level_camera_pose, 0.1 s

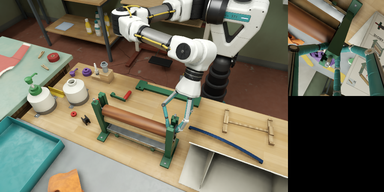R 84 632 395, -27 87 -41, 90 7 -43, 16, tips 0 -24 198, 6 8 196, -5 8 196. Base. Camera 830, -4 75 66, 100 5 0
R521658349473587459590507457016t500500500i500500500m500500500 B500500500

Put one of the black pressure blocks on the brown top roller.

R521659349474588459590507457020t500537485i498475494m502475494
